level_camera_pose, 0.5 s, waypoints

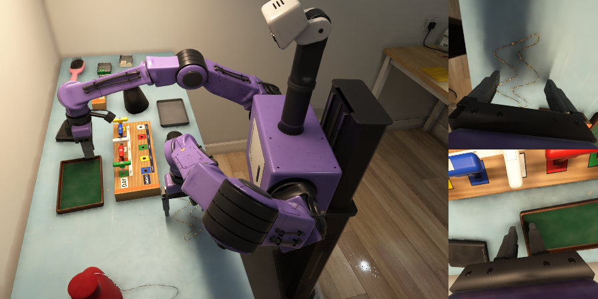R -395 724 787, 0 100 0, 30 0 -95, 26. L -68 735 581, 0 100 0, -97 0 -23, 91. Base. Camera 768, 4 66 75, 100 -6 0
R401681447500600500530500405026 L483684395500600500403500477091 B500500500

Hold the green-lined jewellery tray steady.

R401686446 L482689395
